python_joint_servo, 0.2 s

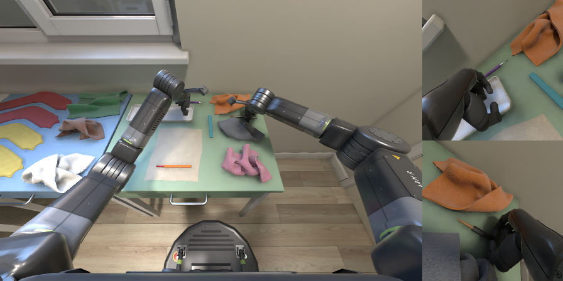R joints 75 32 -81 79 -141 65 -115, 641 -173 756, 0 0 -100, 99 -16 0, 1, tips 17 35 106, 19 56 107, 6 45 64, -10 42 58, -22 41 52. L joints 55 12 -34 85 18 -88 30, 624 108 824, -1 1 -100, -100 4 1, 9, tips 17 -30 106, 18 -64 108, 6 -43 74, -10 -40 66, -21 -39 59. Torso joints 216. Base. Head 0 48. Camera 129 0 1291, 58 0 -82, 0 -100 0
right.servo_j([1.311, 0.553, -1.406, 1.382, -2.457, 1.139, -2.009])
right.gripper.move(0.001)
right.move_thumb(0.017, 0.035, 0.106)
right.move_index(0.019, 0.056, 0.107)
right.move_middle(0.006, 0.045, 0.064)
right.move_ring(-0.010, 0.042, 0.058)
right.move_little(-0.022, 0.041, 0.052)
left.servo_j([0.967, 0.216, -0.602, 1.484, 0.315, -1.534, 0.524])
left.gripper.move(0.009)
left.move_thumb(0.017, -0.030, 0.106)
left.move_index(0.018, -0.064, 0.108)
left.move_middle(0.006, -0.043, 0.074)
left.move_ring(-0.010, -0.040, 0.066)
left.move_little(-0.021, -0.039, 0.059)
torso.move(0.216)
base.move(0.000, 0.000, 0.000)
head.move(0.001, 0.837)

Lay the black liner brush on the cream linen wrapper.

right.servo_j([1.310, 0.553, -1.408, 1.380, -2.457, 1.137, -2.010])
right.gripper.move(0.000)
right.move_thumb(0.018, 0.038, 0.105)
right.move_index(0.020, 0.052, 0.106)
right.move_middle(0.007, 0.045, 0.064)
right.move_ring(-0.010, 0.041, 0.058)
right.move_little(-0.021, 0.041, 0.052)
left.servo_j([1.064, 0.169, -0.636, 1.266, 0.336, -1.416, 0.501])
head.move(0.003, 0.837)
